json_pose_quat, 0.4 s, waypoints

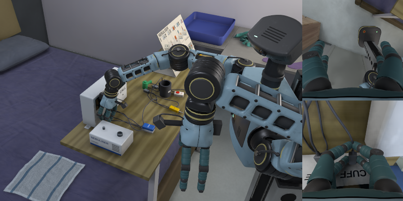R 643 -254 49, 16 3 -99, 35 93 9, 0, tips 19 -5 131, 19 4 131, -19 14 131, -19 -14 131. L 320 350 437, 0 0 -100, 0 -100 0, 112, tips 19 66 131, 19 -66 131, -19 -66 131, -19 66 131. Base. Camera 404 812 932, 2 -81 -58, -100 -6 4
{"right": {"position": [0.643, -0.254, 0.049], "rotation": [0.078, 0.183, 0.979, 0.029], "gripper": 0.000, "thumb": [0.019, -0.005, 0.131], "index": [0.019, 0.004, 0.131], "middle": [-0.019, 0.014, 0.131], "ring": [-0.019, -0.014, 0.131]}, "left": {"position": [0.320, 0.350, 0.437], "rotation": [0.001, 1.000, 0.000, 0.000], "gripper": 0.112, "thumb": [0.019, 0.066, 0.131], "index": [0.019, -0.066, 0.131], "middle": [-0.019, -0.066, 0.131], "ring": [-0.019, 0.066, 0.131]}, "base": [0.000, 0.000, 0.000]}

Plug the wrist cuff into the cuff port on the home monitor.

{"right": {"position": [0.645, -0.255, 0.049], "rotation": [0.080, 0.184, 0.979, 0.030], "gripper": 0.028, "thumb": [0.019, -0.023, 0.131], "index": [0.019, 0.023, 0.130], "middle": [-0.019, 0.021, 0.131], "ring": [-0.019, -0.022, 0.131]}, "left": {"position": [0.322, 0.350, 0.436], "rotation": [0.000, 1.000, 0.000, 0.000]}}
